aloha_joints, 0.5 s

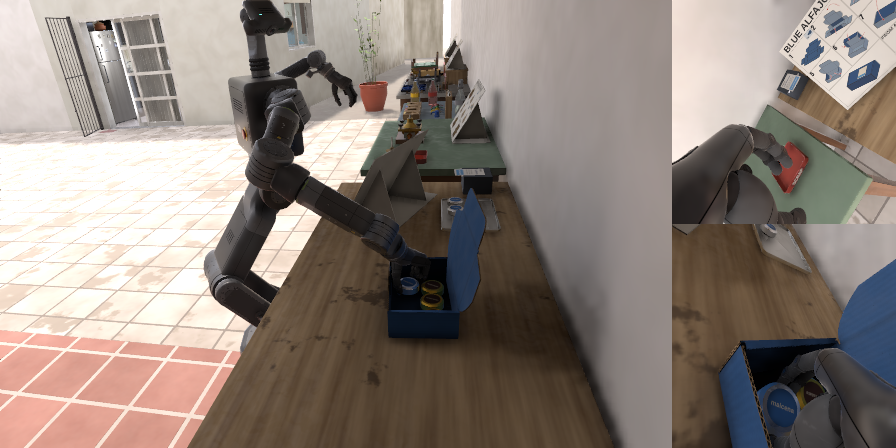R joints 109 123 -135 79 130 -44 -81, 145 -645 28, 0 1 -100, 97 24 0, 50, tips 15 16 124, 24 81 125, 7 80 125, -10 43 55, -22 42 51. L joints 65 75 -43 116 92 -73 -22, 425 310 342, 22 15 -96, -57 82 -1, 44, tips 15 -17 124, 23 -76 125, 6 -76 125, -10 -40 67, -21 -39 59. Torso joints 344. Base. Camera -364 -1472 664, 33 85 -42, 91 -40 -8
[1.127, 1.313, -0.746, 2.021, 1.610, -1.268, -0.381, 0.46, 0.015, -0.017, 0.124, 0.023, -0.076, 0.125, 0.006, -0.076, 0.125, -0.010, -0.040, 0.067, -0.021, -0.039, 0.059, 1.897, 2.143, -2.359, 1.372, 2.262, -0.769, -1.421, 0.52, 0.015, 0.016, 0.124, 0.024, 0.081, 0.125, 0.007, 0.080, 0.125, -0.010, 0.043, 0.055, -0.022, 0.042, 0.051, 0.344, 0.000, 0.000, 0.000]

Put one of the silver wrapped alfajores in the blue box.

[1.127, 1.313, -0.747, 2.021, 1.609, -1.268, -0.381, 0.46, 0.015, -0.018, 0.124, 0.023, -0.076, 0.125, 0.006, -0.076, 0.125, -0.010, -0.040, 0.066, -0.021, -0.039, 0.059, 1.926, 2.143, -2.391, 1.355, 2.264, -0.762, -1.435, 0.57, 0.015, 0.013, 0.125, 0.024, 0.085, 0.125, 0.007, 0.083, 0.125, -0.010, 0.044, 0.055, -0.021, 0.042, 0.051, 0.344, 0.000, 0.000, 0.000]
